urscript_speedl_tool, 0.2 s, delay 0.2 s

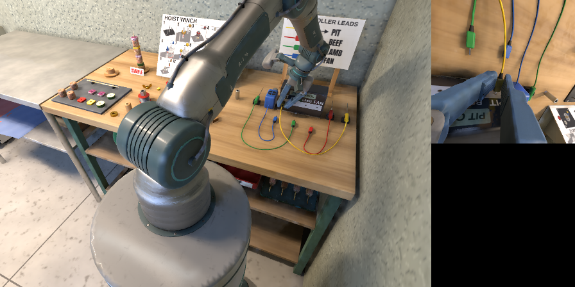R 257 589 868, -27 96 11, -88 -29 37, 13. Base. Camera 643, -1 68 73, 100 2 0

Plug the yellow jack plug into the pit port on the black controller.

speedl(in_tool([-0.023, 0.000, 0.002, 0.00, 0.00, 0.00]), a=5)
rq_move(255)
set_base([0.000, 0.000, 0.00])
